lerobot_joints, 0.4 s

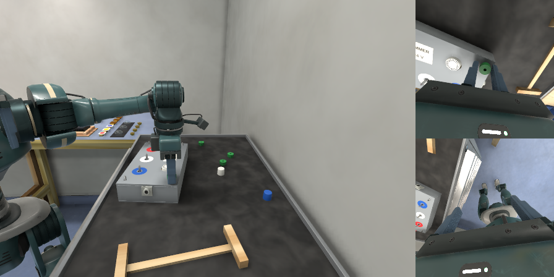R joints 126 7 -81 97 -52 97 -84, 284 52 1300, 0 0 -100, 0 -100 0, 110. L joints 98 80 -81 113 -83 104 -91, 374 387 1159, 1 0 -100, 82 -57 0, 29. Torso joints 501. Base. Camera 778 105 1457, -65 66 -37, 70 71 3
{"right_j1.pos": 126.1, "right_j2.pos": 6.7, "right_j3.pos": -81.0, "right_j4.pos": 97.5, "right_j5.pos": -52.5, "right_j6.pos": 96.5, "right_j7.pos": -84.0, "right_grip.pos": 100, "left_j1.pos": 97.6, "left_j2.pos": 80.3, "left_j3.pos": -80.9, "left_j4.pos": 113.0, "left_j5.pos": -82.6, "left_j6.pos": 104.4, "left_j7.pos": -90.9, "left_grip.pos": 26, "t1.pos": 500.7, "forward.pos": 0.0, "left.pos": 0.0, "turn_left.pos": 0.0}

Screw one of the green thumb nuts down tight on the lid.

{"right_j1.pos": 126.1, "right_j2.pos": 6.7, "right_j3.pos": -81.1, "right_j4.pos": 97.6, "right_j5.pos": -52.5, "right_j6.pos": 96.4, "right_j7.pos": -83.9, "right_grip.pos": 100, "left_j1.pos": 99.0, "left_j2.pos": 80.1, "left_j3.pos": -82.6, "left_j4.pos": 113.0, "left_j5.pos": -82.6, "left_j6.pos": 104.4, "left_j7.pos": -37.6, "left_grip.pos": 26, "t1.pos": 501.5, "forward.pos": 0.1, "left.pos": 0.1, "turn_left.pos": 0.0}
